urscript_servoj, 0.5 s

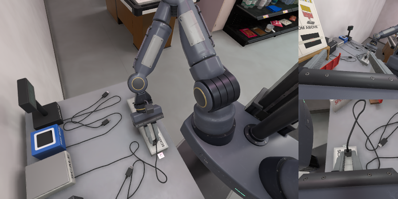R joints 114 43 72 133 -22 41 -100, 258 -269 66, 24 67 -70, 94 -34 0, 17. L joints 9 22 -7 112 66 77 54, 431 100 282, 13 -98 -16, -97 -15 17, 110. Torso joints 525. Base. Camera 451 -147 649, -44 -37 -82, -70 71 5
servoj([1.9846, 0.7556, 1.2514, 2.3127, -0.3812, 0.7136, -1.7517]) # right
rq_move(216) # right
servoj([0.1526, 0.3859, -0.1244, 1.9477, 1.1546, 1.3409, 0.9508]) # left
rq_move(0) # left
set_torso([0.525])
set_base([0.000, 0.000, 0.0000])

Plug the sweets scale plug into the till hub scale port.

servoj([1.9534, 0.7794, 1.1958, 2.3121, -0.4187, 0.6747, -1.7526]) # right
rq_move(254) # right
